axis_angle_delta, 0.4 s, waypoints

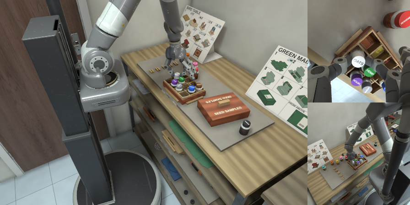R 477 186 943, 8 -6 -99, 84 -53 10, 26, tips 0 -27 175, 30 99 175, 0 22 177, -30 96 176. Base. Camera 81 -791 1633, 19 73 -65, 96 -27 -3

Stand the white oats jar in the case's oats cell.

position: 0.0 0.0 -0.4; rotation: 0.25 -0.96 0.07 0.2; gripper: 3.1; thumb: 0.0 -0.3 0.0; index: 0.0 0.0 0.0; middle: 0.0 0.3 0.0; ring: 0.0 0.0 0.0
base: 0.0 0.0 0.0
